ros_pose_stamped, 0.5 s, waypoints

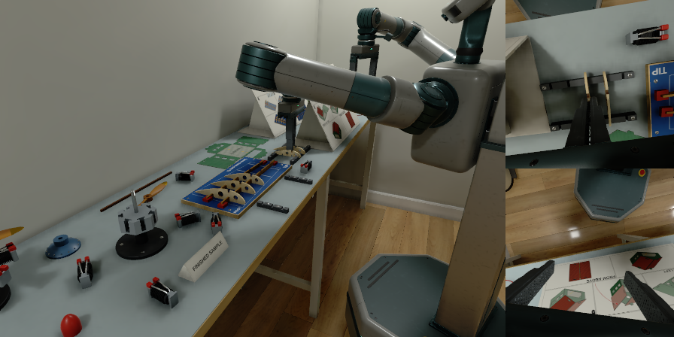R 443 -100 189, 0 0 -100, 0 100 0, 128. L 466 292 31, 0 0 -100, -34 94 0, 3. Base. Camera -282 1116 433, 69 -60 -40, -66 -75 -2
right_pose: {position: {x: 0.4426, y: -0.1001, z: 0.1888}, orientation: {x: 0.000, y: -1.000, z: 0.001, w: 0.002}}
right_gripper: {position: 0.1280}
left_pose: {position: {x: 0.4661, y: 0.2918, z: 0.0310}, orientation: {x: -0.174, y: 0.985, z: -0.001, w: 0.002}}
left_gripper: {position: 0.0034}
base: {forward: 0.0000, left: 0.0000, turn_left: 0.000}

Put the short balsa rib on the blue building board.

right_pose: {position: {x: 0.4425, y: -0.1000, z: 0.1888}, orientation: {x: 0.000, y: -1.000, z: 0.004, w: 0.000}}
left_pose: {position: {x: 0.4512, y: 0.3494, z: 0.0772}, orientation: {x: -0.174, y: 0.985, z: 0.000, w: -0.001}}
left_gripper: {position: 0.0004}
base: {forward: -0.0001, left: 0.0003, turn_left: 0.000}
